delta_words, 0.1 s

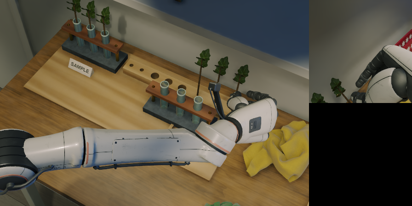R 239 981 729, -5 58 81, 100 1 5, 3, tips 21 49 177, 22 84 179, 9 62 105, -14 57 93, -30 56 84. Camera 1194, 0 81 58, 100 0 0

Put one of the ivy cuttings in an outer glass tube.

R right 5 down 21 away 22 tipaway 1 ccw 4 open 1t500500500i500500500m500500499r500500500l501500500
